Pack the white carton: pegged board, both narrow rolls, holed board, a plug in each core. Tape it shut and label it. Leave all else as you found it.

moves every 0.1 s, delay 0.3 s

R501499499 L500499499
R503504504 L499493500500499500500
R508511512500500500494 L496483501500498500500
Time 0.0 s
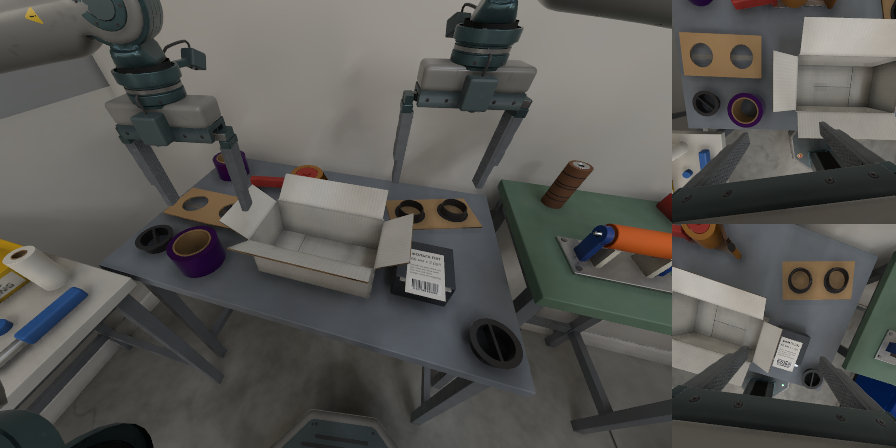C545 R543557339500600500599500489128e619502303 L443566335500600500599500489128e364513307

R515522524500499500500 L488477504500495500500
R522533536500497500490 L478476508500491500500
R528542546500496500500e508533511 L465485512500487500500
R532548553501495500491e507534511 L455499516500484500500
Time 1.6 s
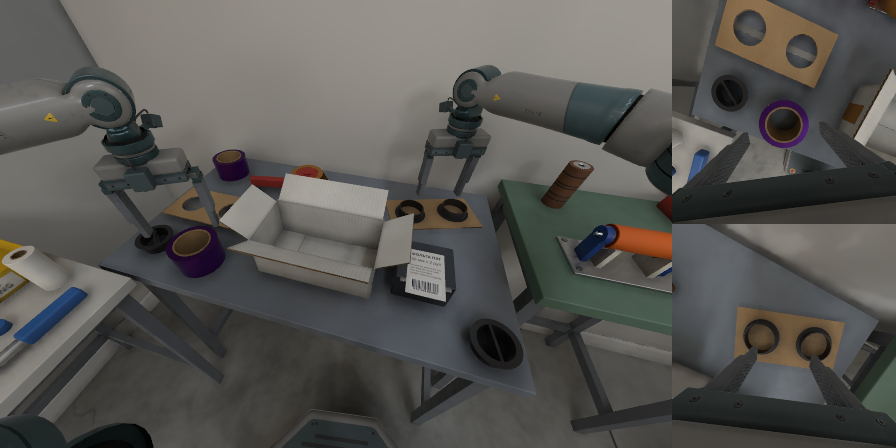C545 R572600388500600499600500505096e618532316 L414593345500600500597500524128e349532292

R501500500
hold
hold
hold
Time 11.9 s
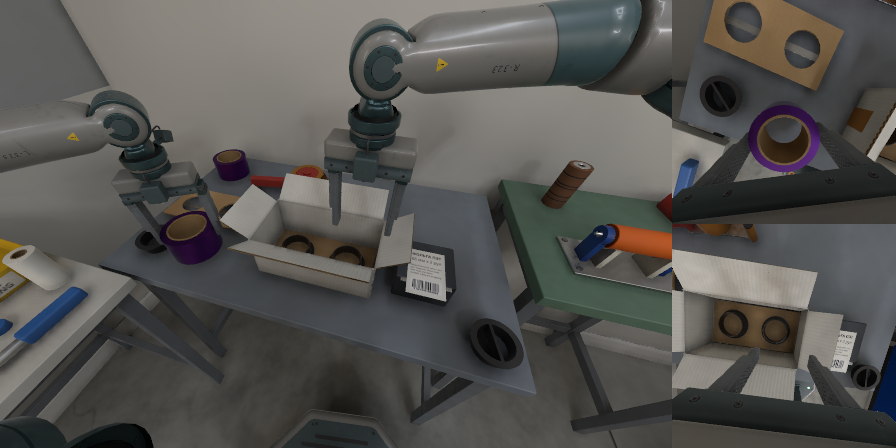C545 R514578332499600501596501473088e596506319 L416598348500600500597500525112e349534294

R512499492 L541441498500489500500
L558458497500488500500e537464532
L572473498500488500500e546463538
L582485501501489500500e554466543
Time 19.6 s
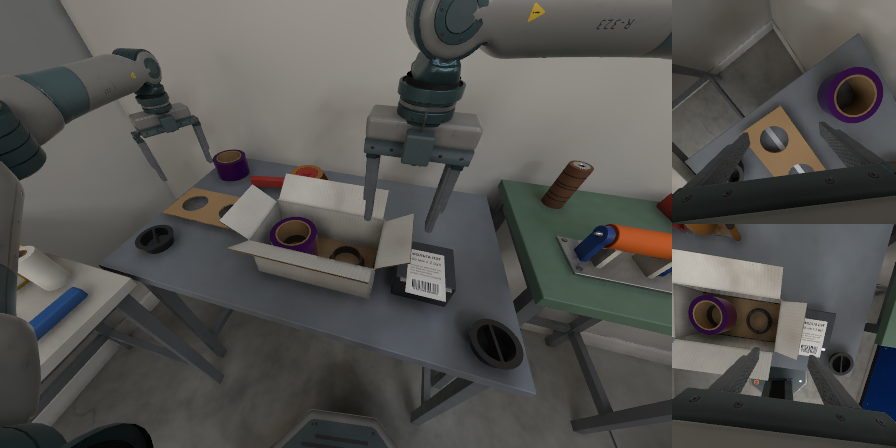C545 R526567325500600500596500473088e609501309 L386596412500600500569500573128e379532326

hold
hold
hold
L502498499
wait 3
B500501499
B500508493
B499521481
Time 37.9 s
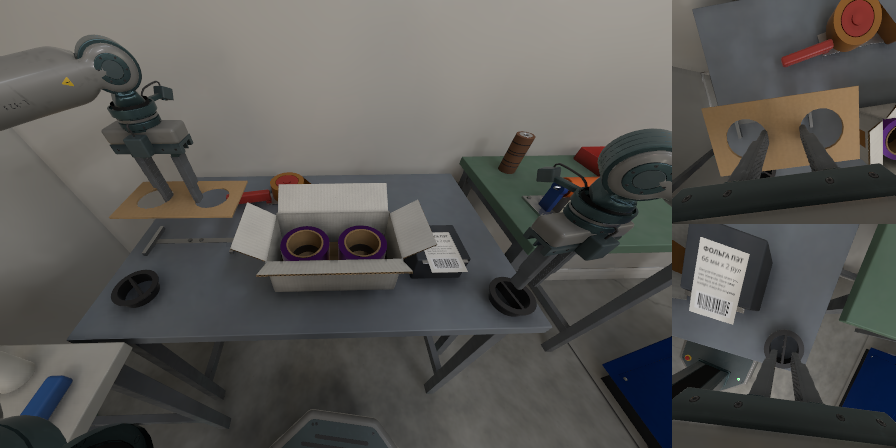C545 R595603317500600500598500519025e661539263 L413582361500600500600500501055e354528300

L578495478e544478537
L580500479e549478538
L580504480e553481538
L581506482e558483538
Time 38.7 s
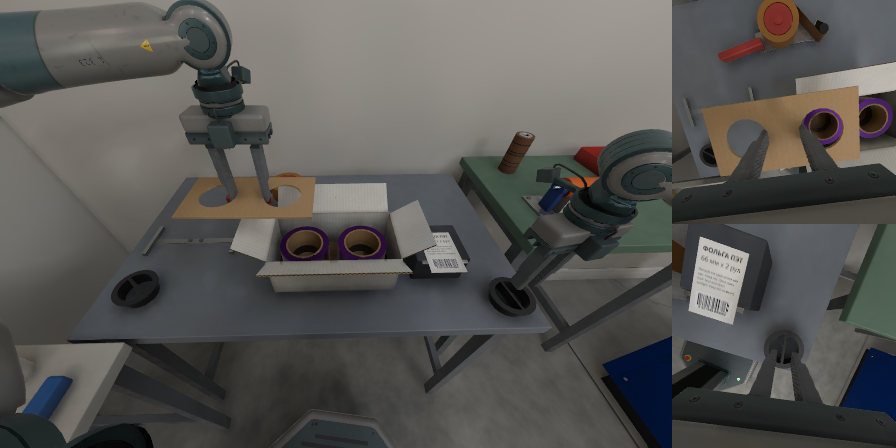C545 R595603317500600500598500519025e660539263 L459574349499600500600501501055e379514321

L566526487e562502526
L553530489e552510522
L535531492500500499500e534514516
L520527494
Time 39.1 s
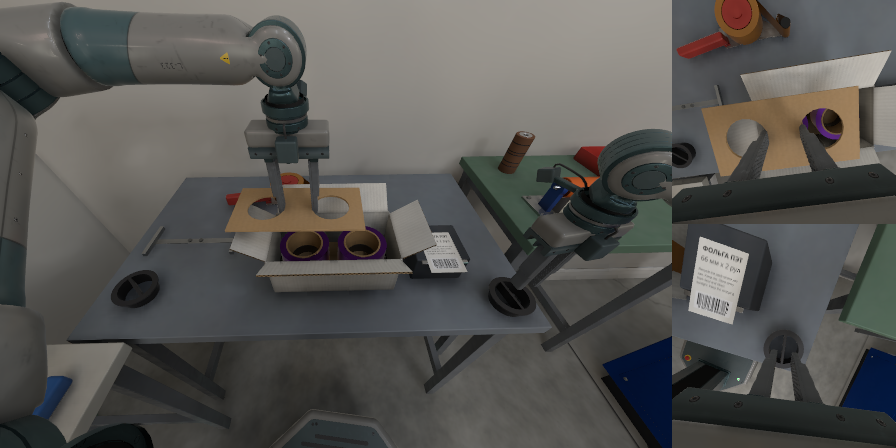C545 R594603317500600500598500519025e660539263 L483579345499600500600501502055e400511332

L508518496
L503510497
hold
hold
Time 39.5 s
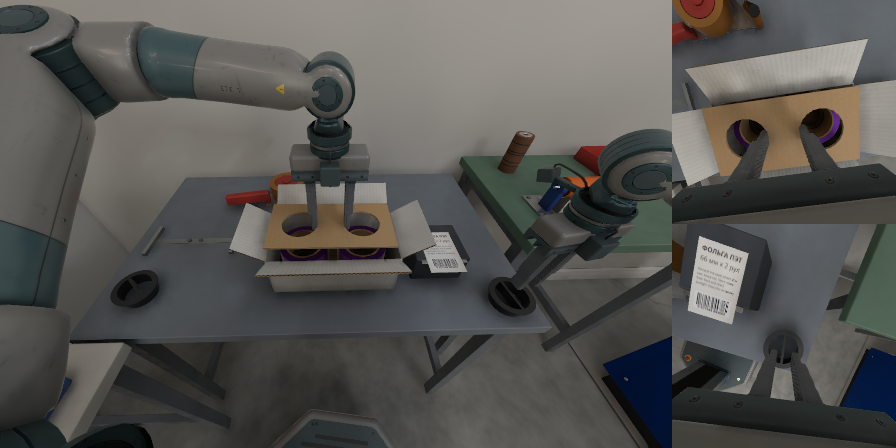C545 R594603317500600500598500519025e660539263 L498589342499600500600501502055e414514338

hold
hold
hold
hold
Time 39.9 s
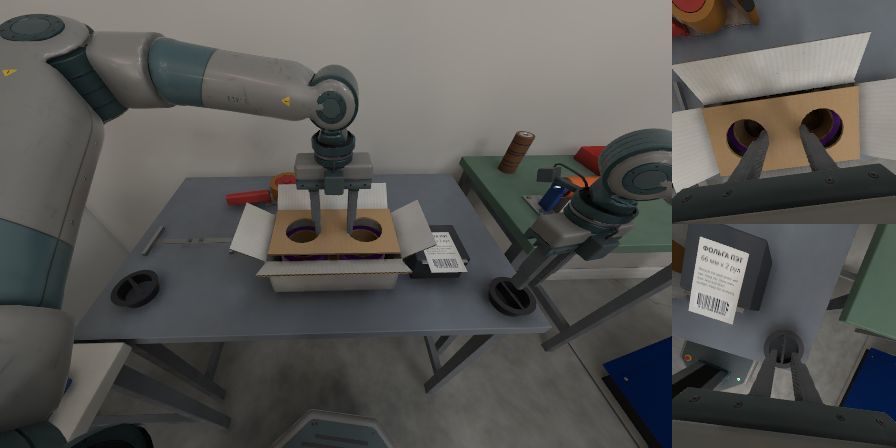C545 R594603317500600500598500519025e660539263 L498591342500600500600500502055e414515339

L498499500
L497499500
hold
L498499499
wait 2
L499505499
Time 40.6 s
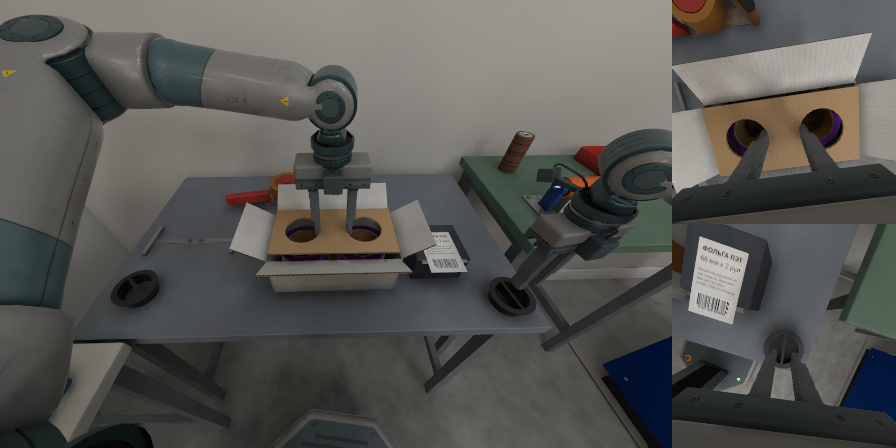C545 R594603317500600500598500519025e660539263 L498591342500600500600500502055e414515339

L498511499
L498517499
L498519499
L498519499
L499516499
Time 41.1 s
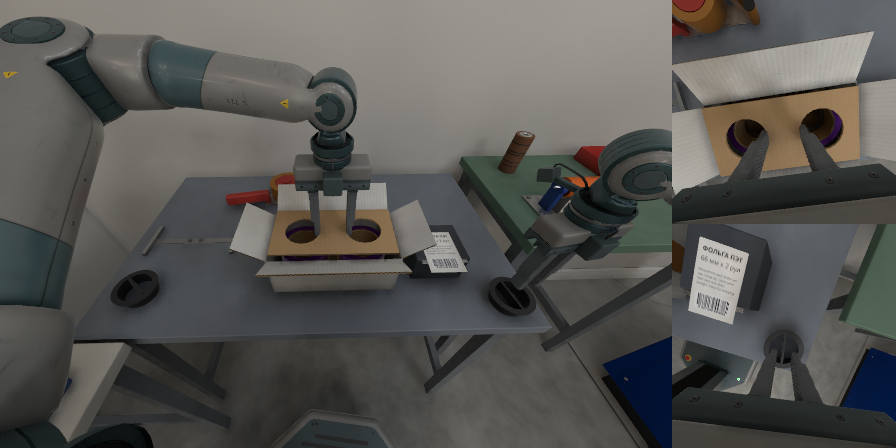C545 R594603317500600500598500519025e660539263 L498592342500600500600500502055e413516339

L499511498
hold
hold
L499500499
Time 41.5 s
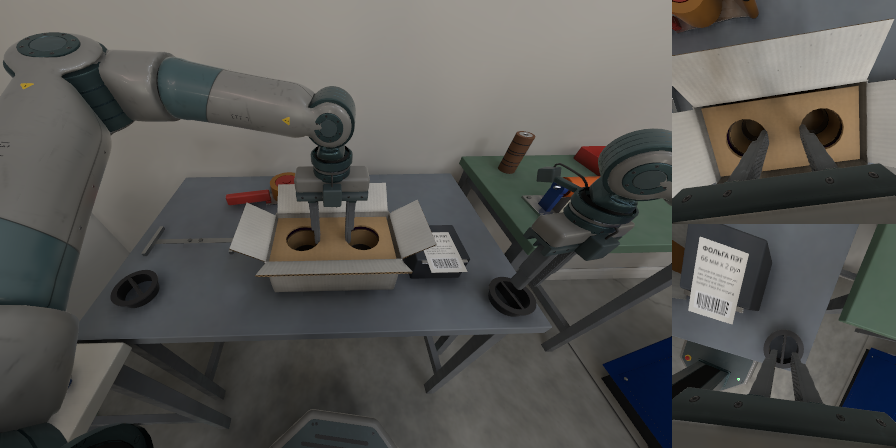C545 R594603317500600500598500519025e660539263 L498598342500600500600500502055e413520340

hold
hold
R499509499 L499500499500500500518
R499520499
R499530499
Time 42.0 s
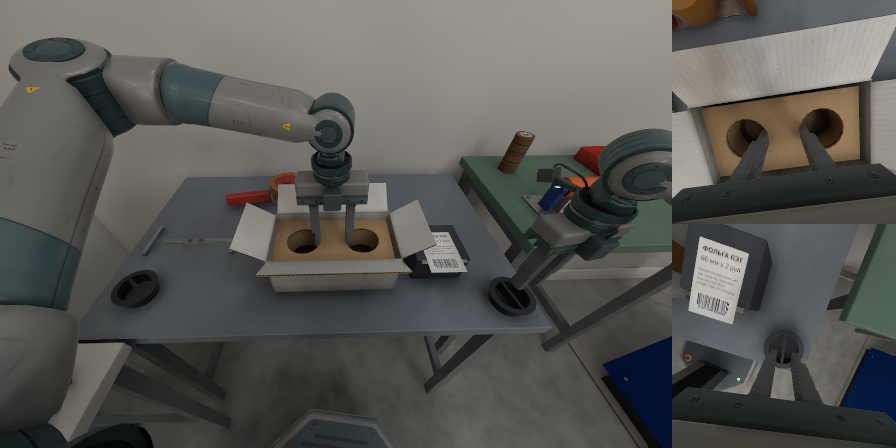C545 R594603317500600500598500519025e660539263 L498600342500600500600500502055e414520340

R499535499500501500500
R499531499
R499525499
R499515499
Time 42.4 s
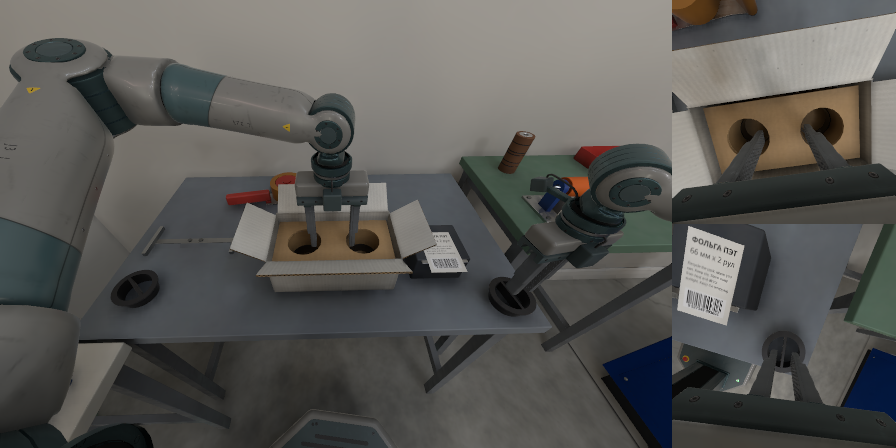C545 R594610317500600500598500519025e660542263 L498600342500600500600500502073e414521340

R499508499
hold
hold
hold
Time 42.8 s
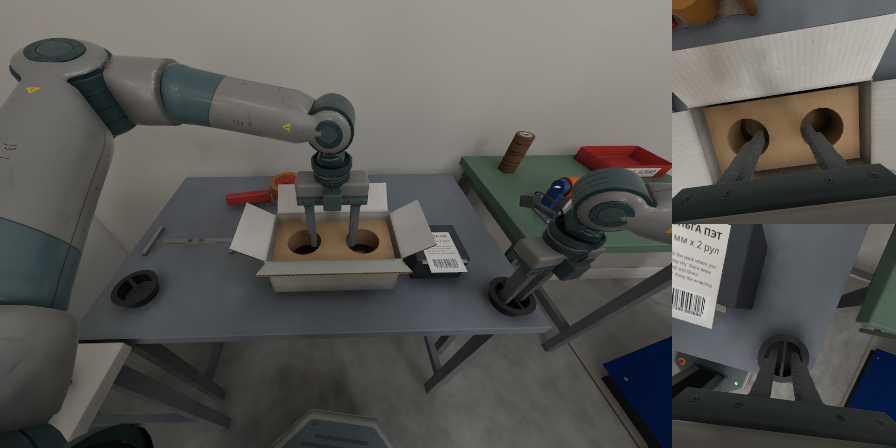C545 R594617317500600500598500518025e660544264 L498600342500600500600500502073e414520340

hold
R499498499500500500474 L499488499
L498476499e498485495
L493459499500498500500e492475490
L485448497500495500493
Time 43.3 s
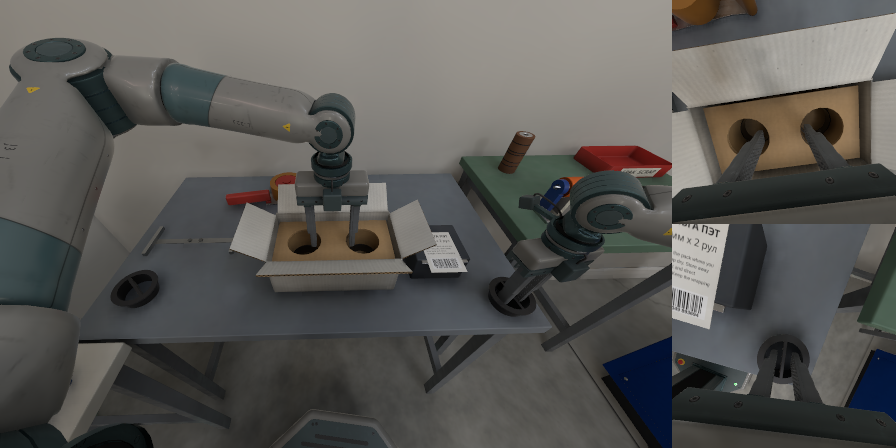C545 R594618317500600500598500518023e660545264 L498600342500600500600500502073e414520340

L472444494500491500500
L458447491500488500492
R498493500e499493502 L443455489500485500500
R498484500e498491503 L431465487500483500493e436487464
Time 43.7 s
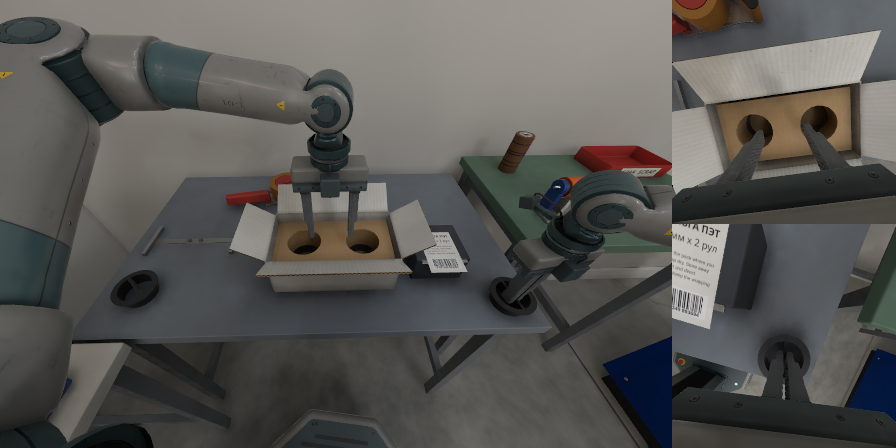C545 R594617317499600500598501518004e660545263 L495588342500600500600500505066e409512336

R496470501e498486504 L423478485500481500500e430496460
R493456501500500499500e496482508 L419489484499481500493e427505457
R483443504e490475518 L417500483499481501500e427516455
R471433508e484467530 L417508483499482501494e429524452
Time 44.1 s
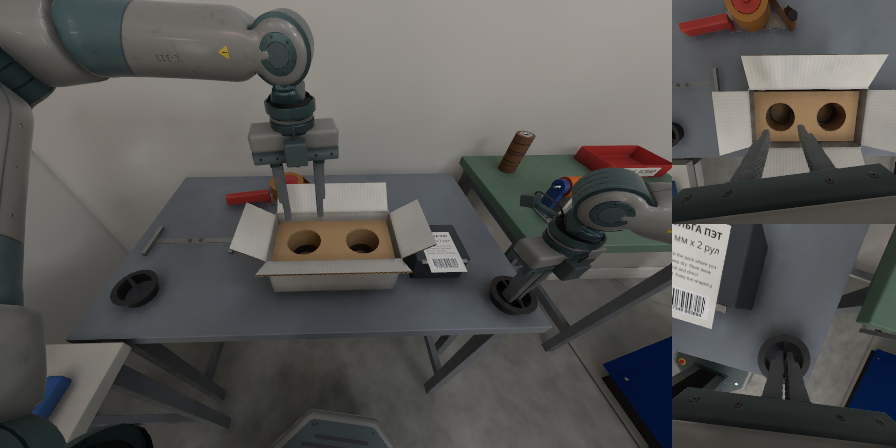C545 R594615317499600500598501518004e660542264 L478574339500600501598500521051e390507326

R457432513e475462544 L417516483500482501500e432531449
R446435516e466459553 L418521484500483501494e435536446
R436443519e458458559 L420526484500483500500e439540442
R430451520e451459561 L422530484499484500494e445543440
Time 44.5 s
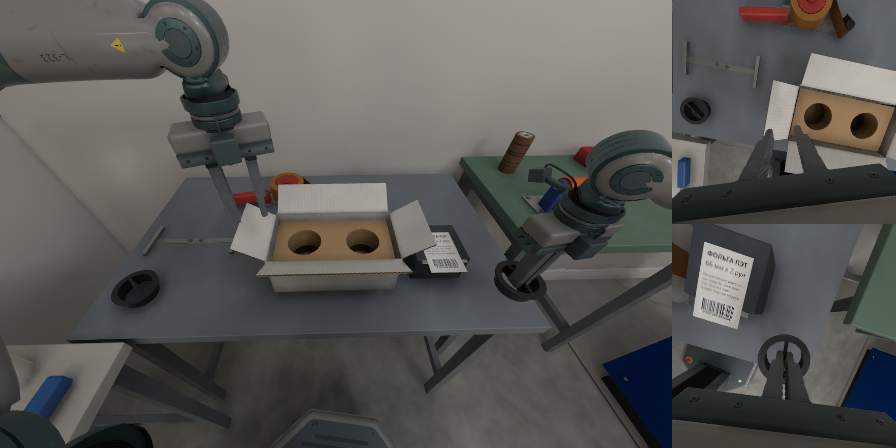C545 R590601319500600500598500518004e658537268 L456573334500600500592500538038e373510315

R424459522e444462562 L424533484500484501500
R421467523e439466560 L425536484500485501500
R418476524500499501500e434472558 L426538485500485501500
R417483525e430477555 L428539485500485501500
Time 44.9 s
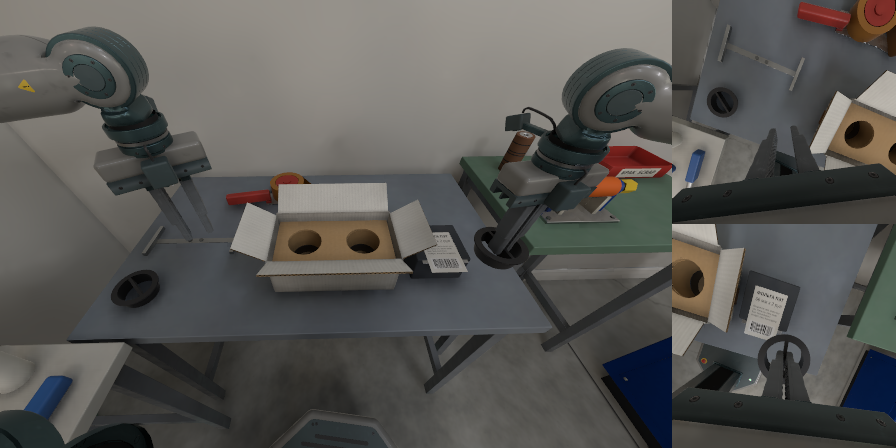C545 R570580325501600500598499518004e642520290 L428582329501600500583499556026e349526291

R416493525e427484552 L433537486500486501500
R417502525e426491548 L440532487500488501500
R424516523e430501543 L452524489500491501500
R433529520e439510537 L464516491
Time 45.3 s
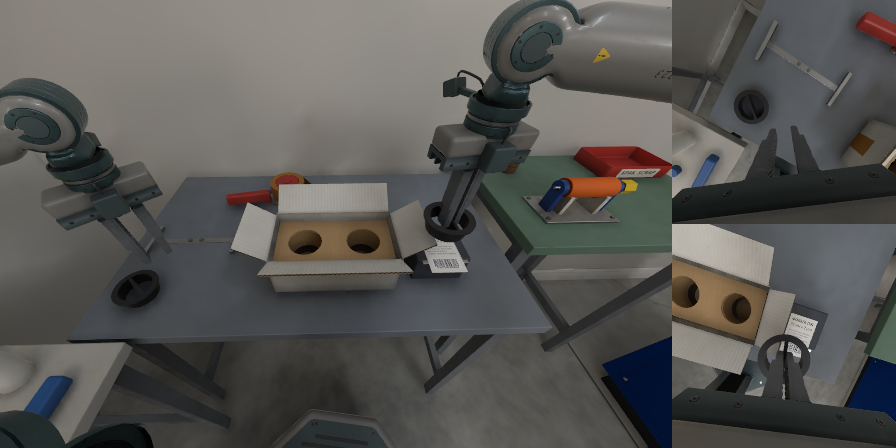C545 R545573333501600499598500519004e621512308 L405594325501600500572500569026e338541270

R452540515 L479508494500497501500
R469547509
R485545505
R494537501
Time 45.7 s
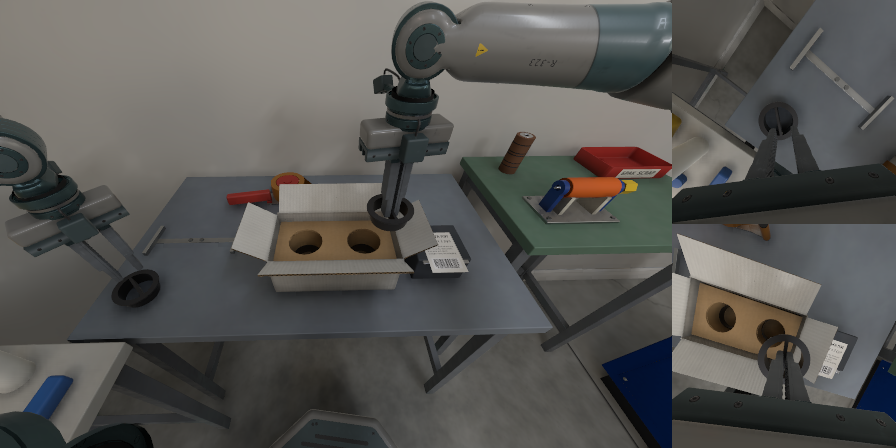C545 R521578341501600499598499519004e601513320 L390602322501600500565500576026e336548258

R499523499
R501512499
hold
R501501499
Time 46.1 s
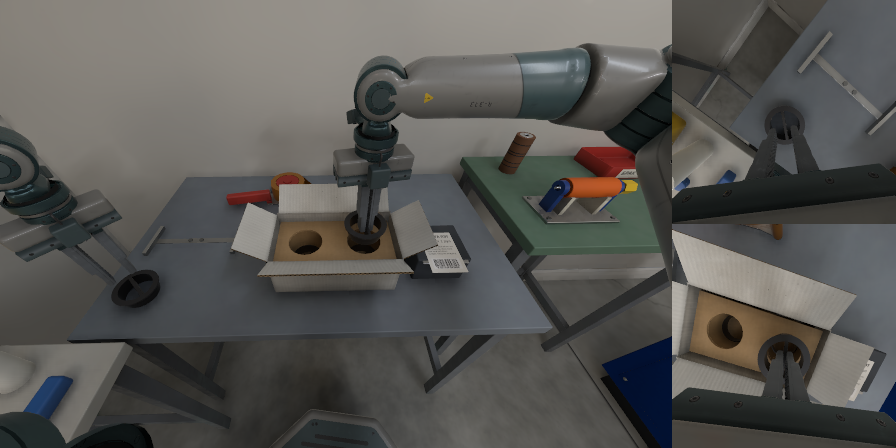C545 R515590342500600499598500519004e598519323 L389603321500600500565500576026e335549257

hold
hold
hold
hold
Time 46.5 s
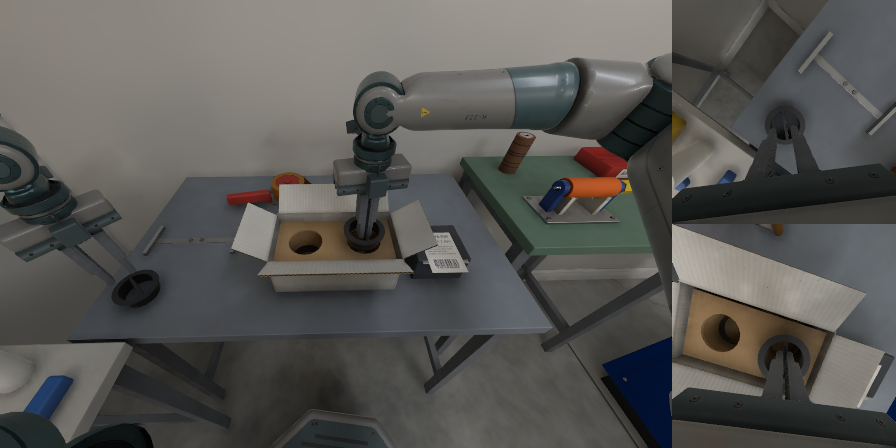C545 R515593342500600500598500519004e598521324 L389603322500600500565500576026e335549257

R502499499 L502498499
R503499499
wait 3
L501499499
hold
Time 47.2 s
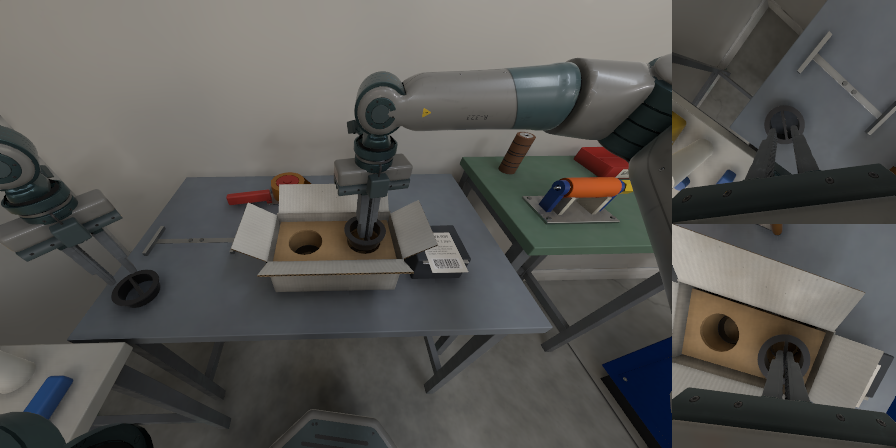C545 R515593342500600500598500519004e598521324 L389603322500600500565500576026e335549257

hold
R500501498
R500503498
R500506498
R500506499
R501507499
R501506499
R501507499
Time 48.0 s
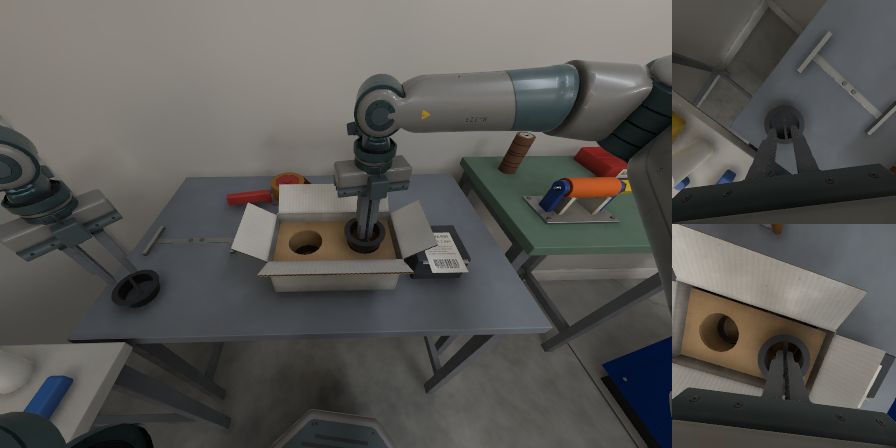C545 R515594342500600500598500519004e598522324 L389603322500600500565500576026e335549257

R501506499
R501507499
R500507499
R500507499
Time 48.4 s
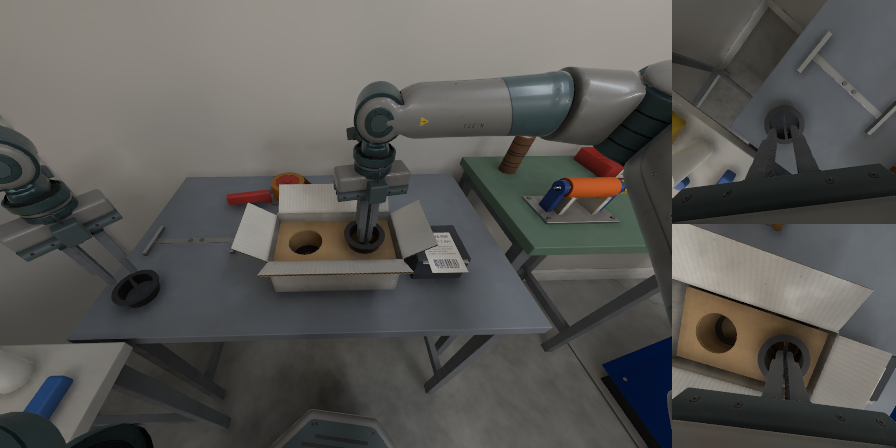C545 R515597342500600500598500519004e598523324 L389603322500600500565500576026e335549257

R500507499
R500507499
R501506499
R501504499
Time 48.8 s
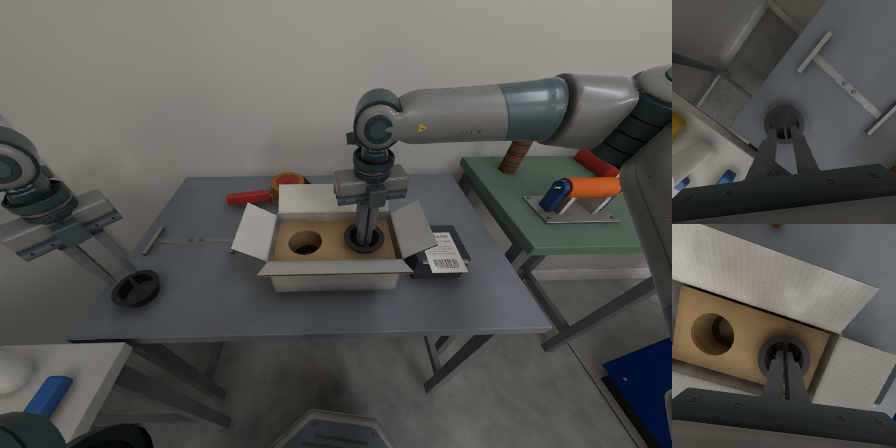C545 R515599342500600500598500519004e598524325 L389603322500600500565500576026e335549257

hold
hold
hold
R500500499500500500517 L501509499
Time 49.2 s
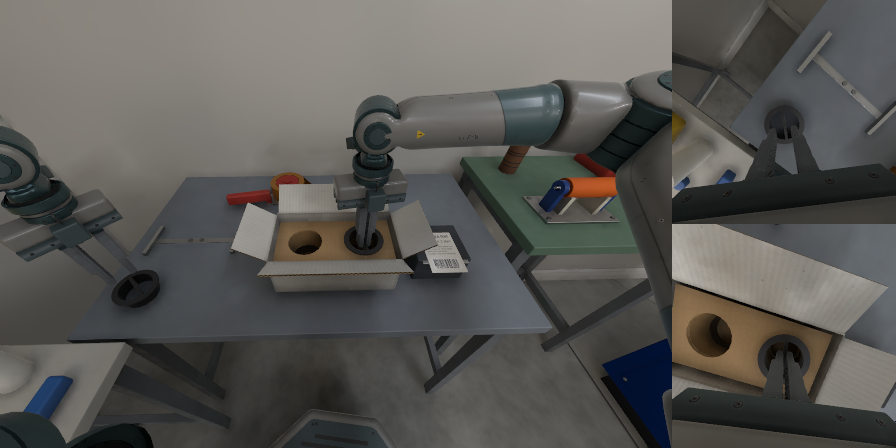C545 R515601342500600500598500519004e598526325 L389603322500600500565500576026e335549257

L502519500
L501530500500499500500
R501499499 L502535500
L501532499
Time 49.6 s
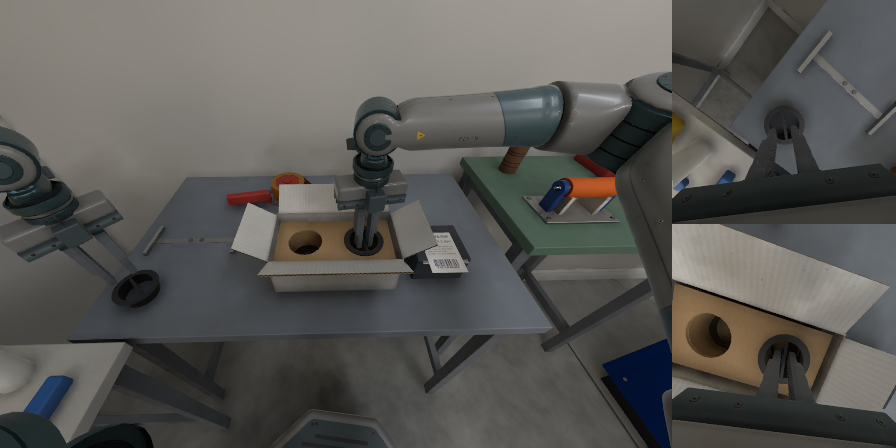C545 R515601342500600500598500519021e598526325 L389605322500600500565500576026e335549257

L501525499
L501516498
hold
hold
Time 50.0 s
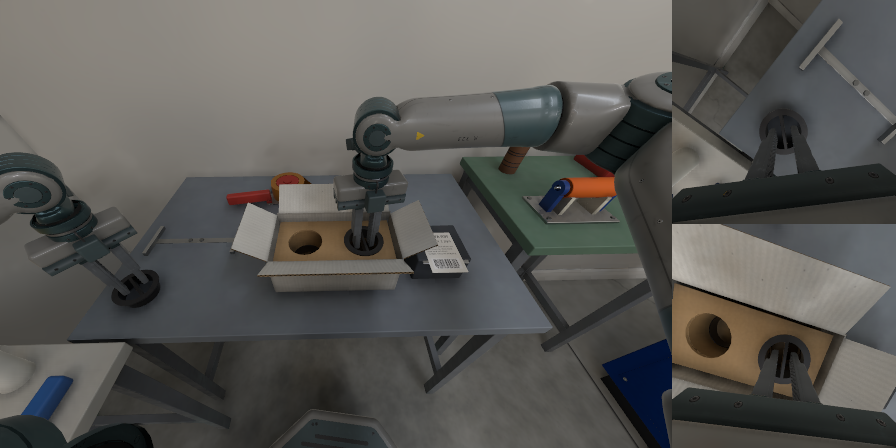C545 R515601342500600500598500519021e598526325 L389615322500600499564501577026e335550257

hold
hold
R501489499e499490498 L501499500500500500474
R501477498e499483496
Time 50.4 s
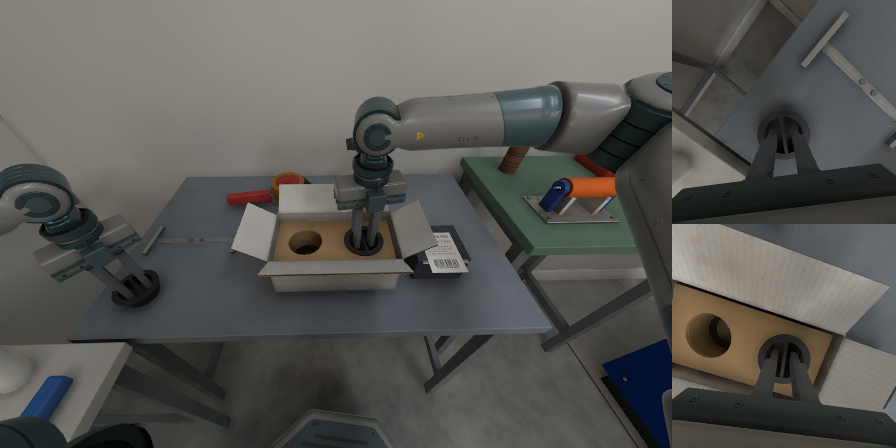C545 R515601342500600500598500519021e598526325 L389618322500600500564500577026e335550257

R506465497e503479493
R513458493e511478489 L500498499
R530458488e526479482
R544460482e540481474
R553465479e548484469 L501492499
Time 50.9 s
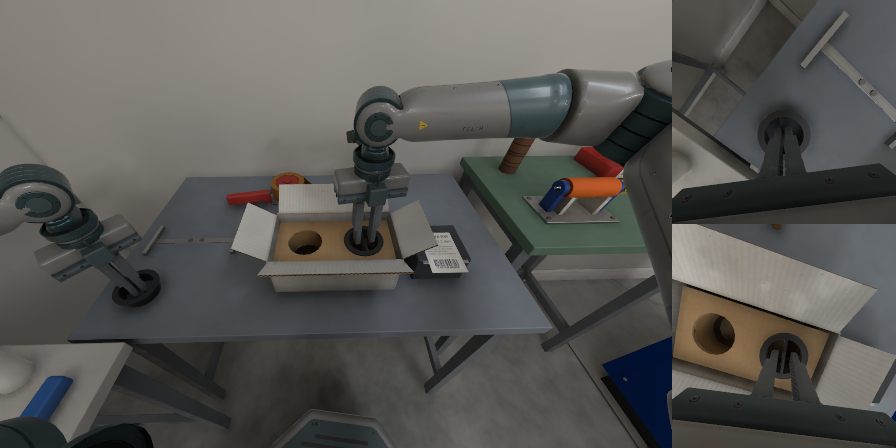C545 R516596342500600500598500519021e599522324 L389618322500600500564500577005e335550257

R553471478 L502484499
R544477481 L504471500501501500500
R533483486 L507459500
R520489491 L517446503500504500500
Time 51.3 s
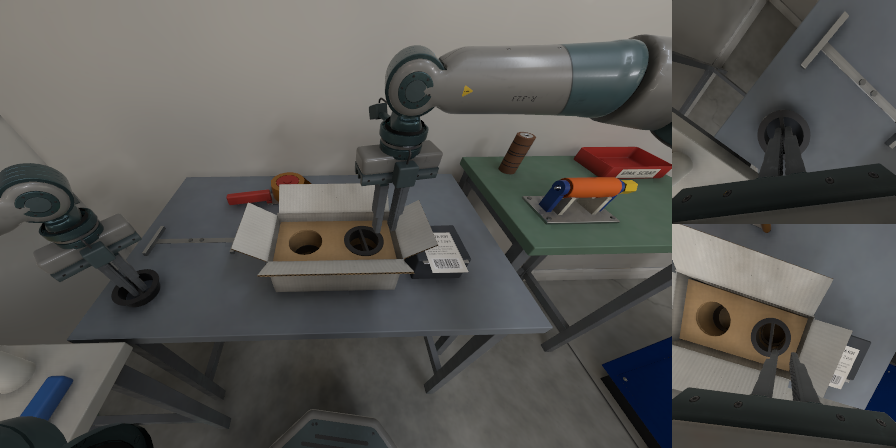C545 R529583337500600500598500519021e613515314 L389617322500600500564500577005e335550257

R511494495 L529437505500506500500
L544435508499508500500
L556438510499509500500e520457560
L565445512499510500500e527449565
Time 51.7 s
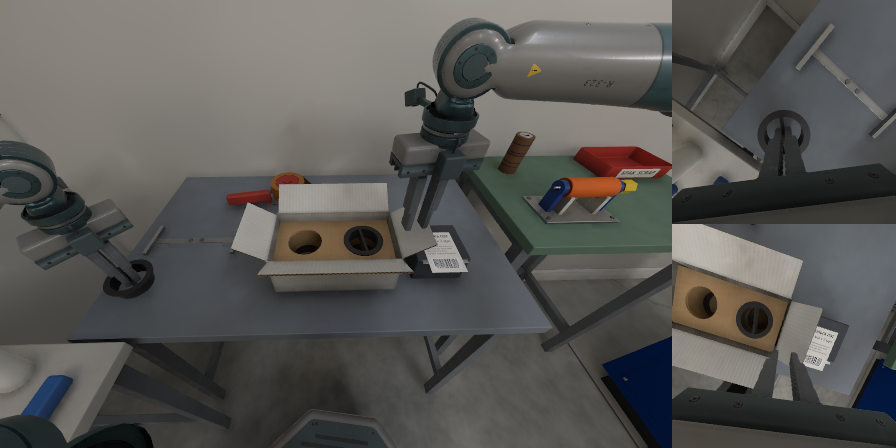C545 R539577333500600500598500519021e620514309 L392604323500600501566499575005e336547262

R501499499 L571452513500511500500
L576459514500512500500
L580466515500512500500
L583473515500512499500e554453566
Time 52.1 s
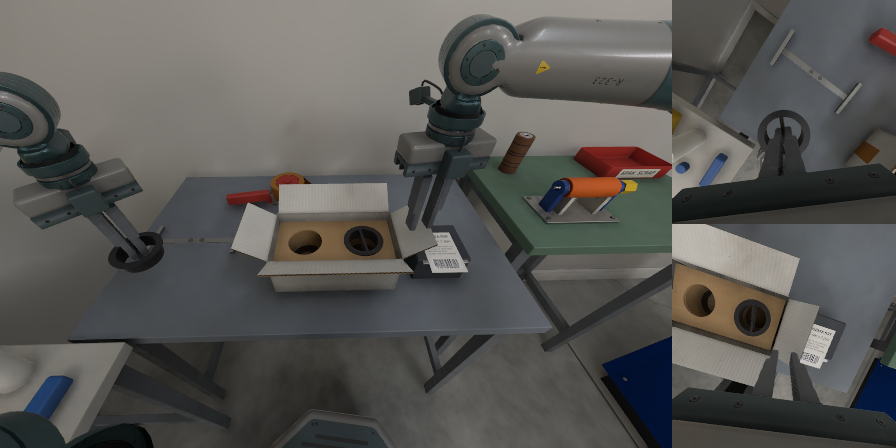C545 R539577333500600500598500519021e621514309 L406587326500600500572500570005e340537275

L584479515500512499500e560457563
L585485516500512499500e565462560
L586491516500513499500e569469558
L586499516500513499500e572478556
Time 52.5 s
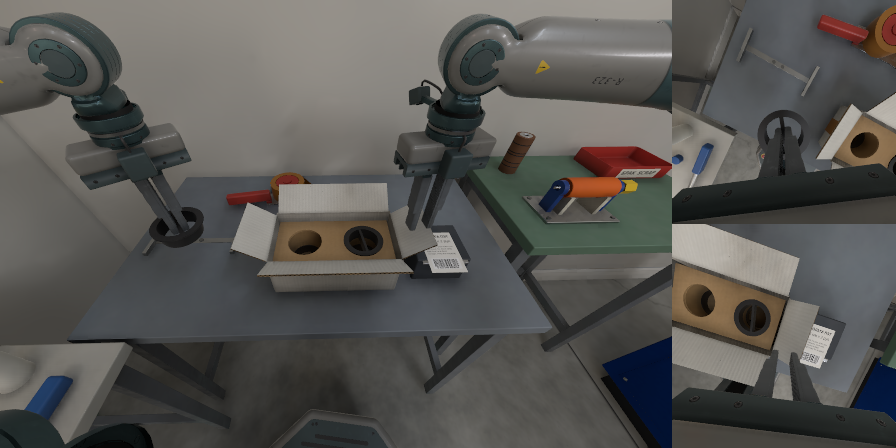C545 R539577333500600500598500519021e620513309 L430576331499600500580501560005e354521297

L585508516501513499500e573486552
L578519515501513499500e569497547
L569530513501512499500e562507542
L550540509501509499500e545516533
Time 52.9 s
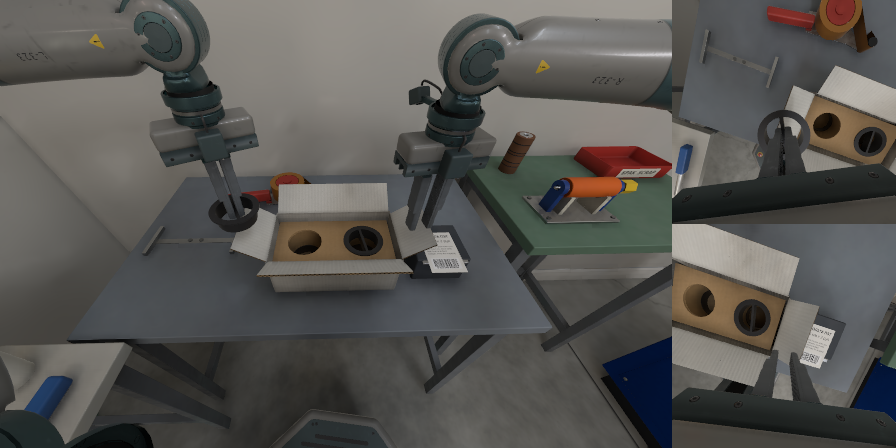C545 R539577333500600500598500519021e620513309 L456572336499600499587501549005e375509315

L531545506501506499500e529523525
L515543503e514525517
L506536501e505521511
L501523500
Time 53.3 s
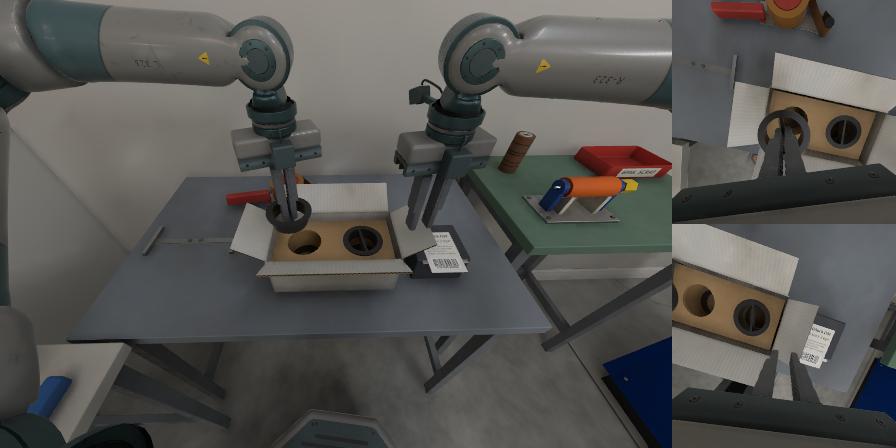C545 R539577333500600500598500519021e620513309 L478580340499600499593501537005e395509329

hold
L500504499
hold
hold
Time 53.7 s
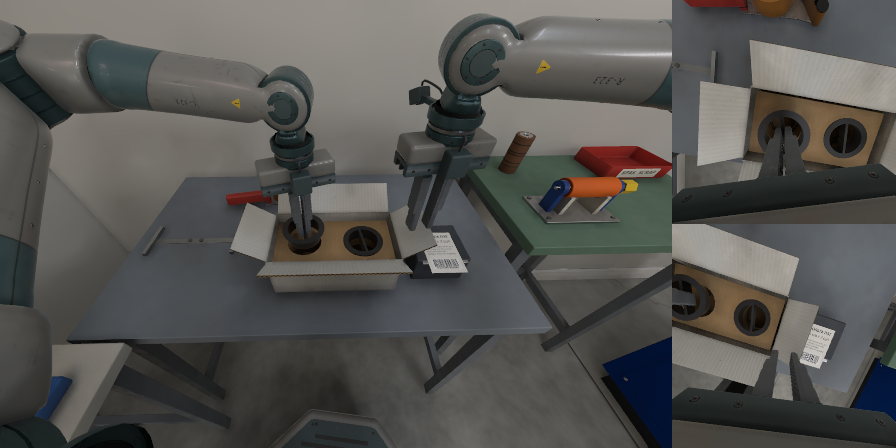C545 R539577333500600500598500519021e620513309 L482592341500600500594500534005e399515333

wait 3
R499499499 L499499499
hold
hold
L499501499
L498503499
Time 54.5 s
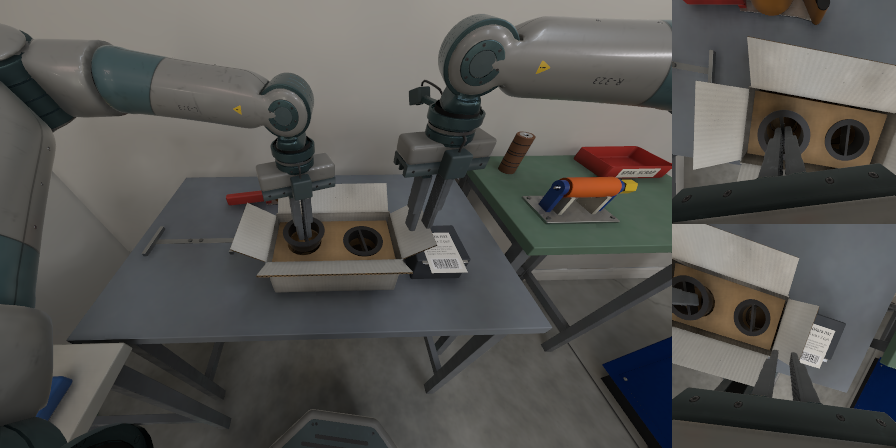C545 R539577333500600500598500519021e620513309 L482593341500600500594500534005e398516333

L498505499
L499506499
L499506499
L500506499
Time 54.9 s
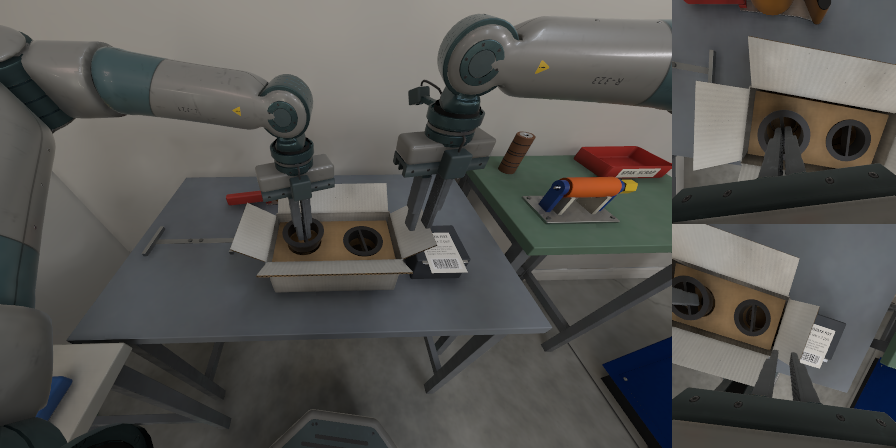C545 R539577333500600500598500519021e620513309 L482594341500600500594500534005e398517333

L500507499
L500507499
L500507499
L500507499
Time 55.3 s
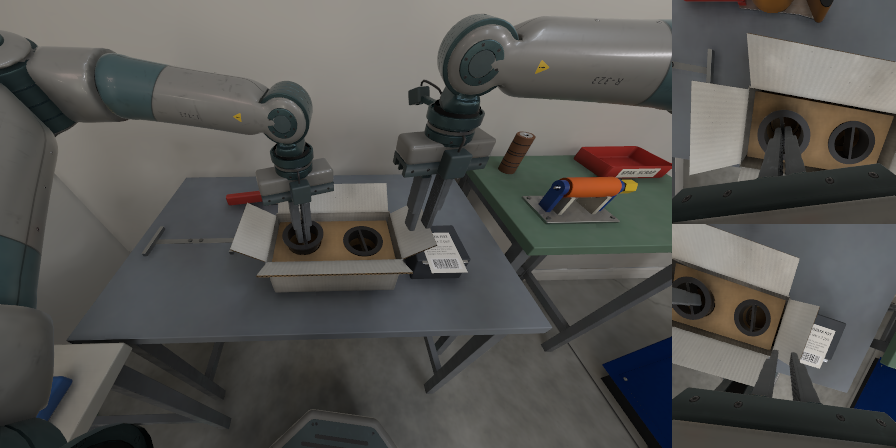C545 R539577333500600500598500519021e620513309 L482596341500600500594500534005e398518334

L500507499
L499507499
L499506499
L499506499
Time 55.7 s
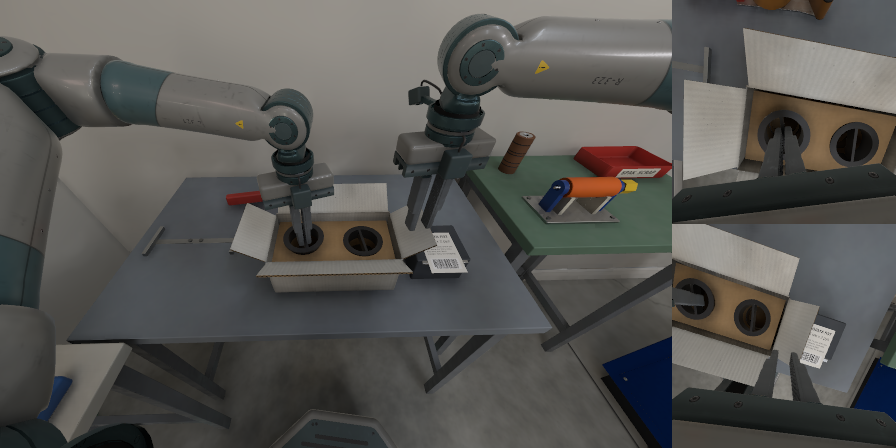C545 R539577333500600500598500519021e620513309 L482599341500600500594500534005e398519334

L499505499
L500504499
hold
hold
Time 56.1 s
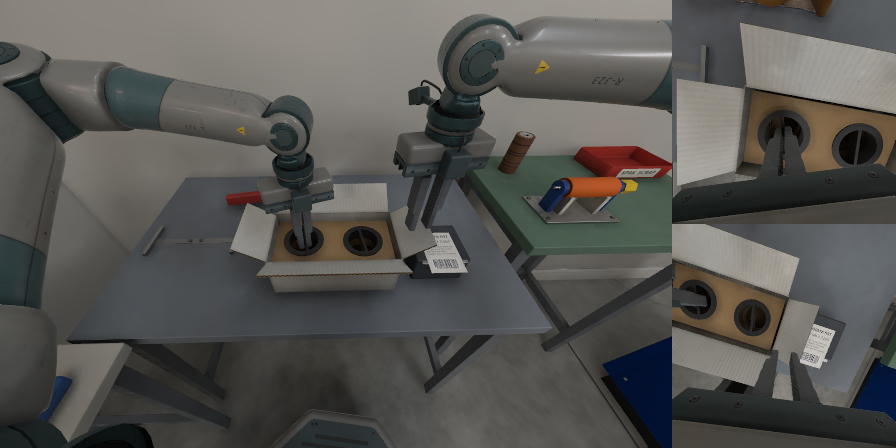C545 R539577333500600500598500519021e620513309 L482601341500600500594500534005e398521335

hold
L500499499500500500517
hold
hold
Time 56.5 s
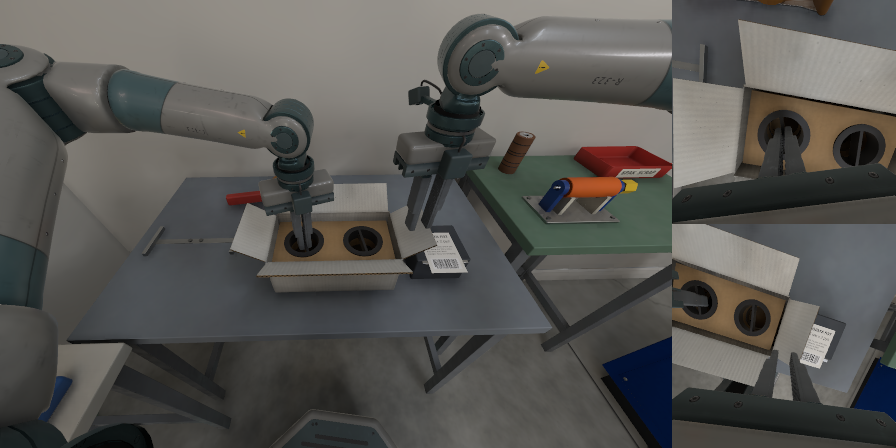C545 R539577333500600500598500519021e620513309 L482602341500600500594500534005e398521335

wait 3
R491499502501500500500 L500488499
R480499506502500500529 L499474500e498487495
R465499511504500500500 L494457500501501498500e487478487
R453499515505500501540 L485446501501502495494e474478479
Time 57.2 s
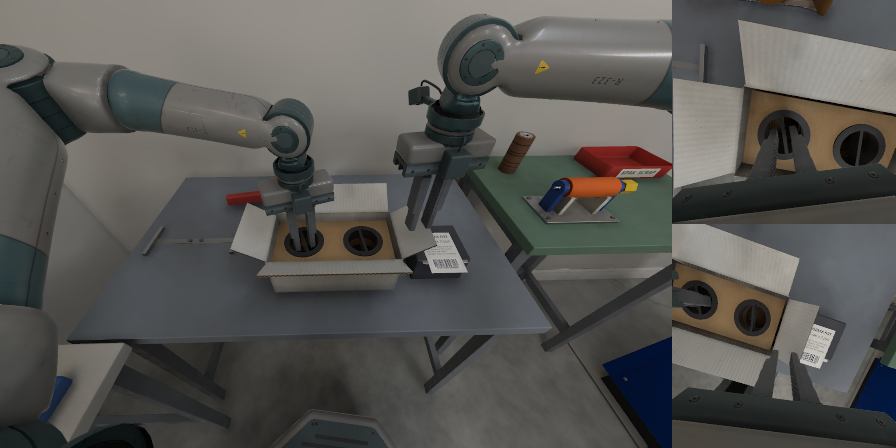C545 R539577333500600500598500519021e620513309 L482601341500600500594500534022e398521335

R442499518508501501540 L469445501502503491500e450488468
R435499521510501502540 L452451503502504487488e429502456
R430498523511501502538 L435462504503506484500e414518444
R430498524511501502500 L425473505504506483500e409531434
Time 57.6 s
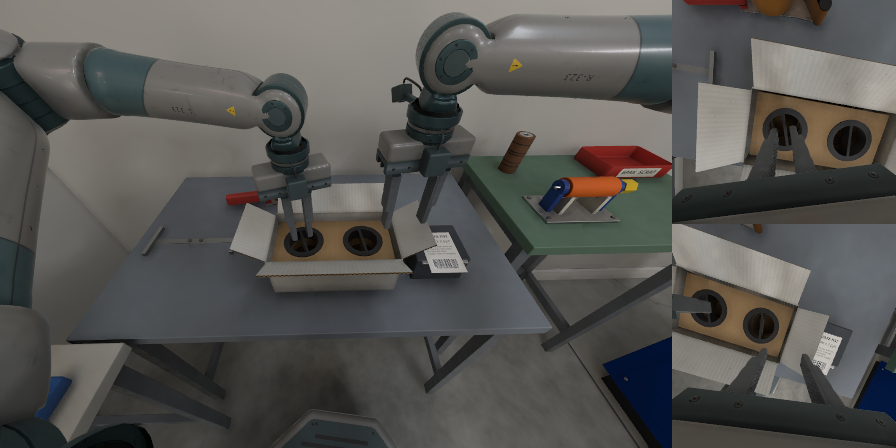C545 R530577336500600503598500519061e612512313 L480591342502600501594498534022e395516331

R435498522510501502500 L420483505504506483500e413540428
R444499518509501502500 L418490505504506484491e423545425
R457499514 L417495505504505485500e434544423
R470499509 L417497504504505486500e445540423
